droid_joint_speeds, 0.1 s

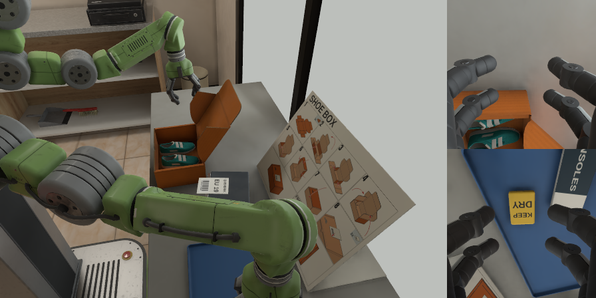R joints 28 29 40 28 139 120 -48, 575 -458 81, 0 1 -100, -94 35 1, 49, tips 18 -32 147, 18 33 147, -18 32 147, -18 -32 147. L joints 15 -20 84 47 131 135 -64, 499 299 130, 8 0 -100, 100 1 8, 48, tips 18 32 147, 18 -32 147, -18 -31 146, -18 31 147. Torso joints 719. Base. Camera 467 -672 658, 13 76 -63, 98 -19 -2

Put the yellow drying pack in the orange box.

[0.02, 0.18, -0.57, 0.00, 0.31, -0.57, 0.29, 0.65, 0.000, 0.010, -0.010, 0.000, -0.020, -0.010, 0.000, -0.020, -0.010, 0.000, 0.030, -0.010, 0.00, 0.01, -0.01, 0.00, 0.00, 0.00, 0.01, 0.62, 0.000, 0.000, 0.000, 0.000, 0.000, 0.000, 0.000, 0.000, 0.000, 0.000, 0.000, 0.000, 0.001, 0.000, 0.000, 0.00]
